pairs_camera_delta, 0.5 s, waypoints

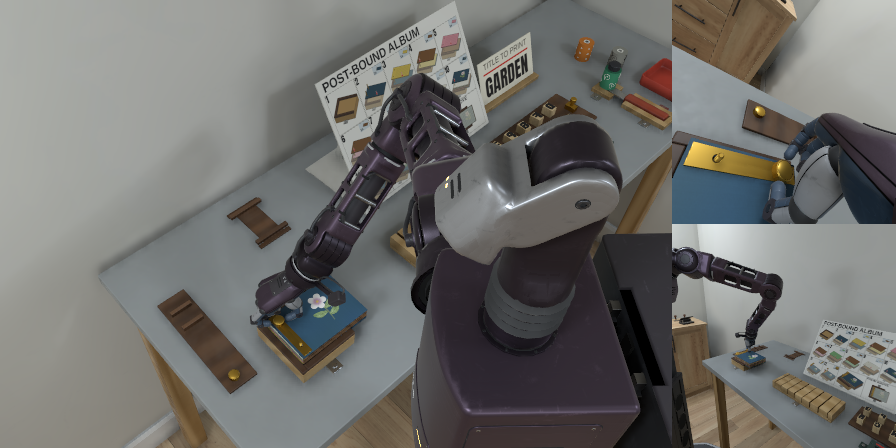R -102 176 1207, 0 65 76, -96 21 -18, 15, tips 13 20 91, 14 58 92, 6 37 56, -8 34 49, -18 34 44. Base. Camera 1895, 0 -64 -77

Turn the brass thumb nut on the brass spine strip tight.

position x=+0 y=+0 z=-1 rotation rx=+0.3 ry=-10.6 rz=-13.1 grip=-1 thumb thumb_x=+2 thumb_y=+0 thumb_z=+0 index index_x=+0 index_y=+0 index_z=+0 middle middle_x=+0 middle_y=-1 middle_z=+6 ring ring_x=+0 ring_y=+0 ring_z=+5 little little_x=+1 little_y=-1 little_z=+6
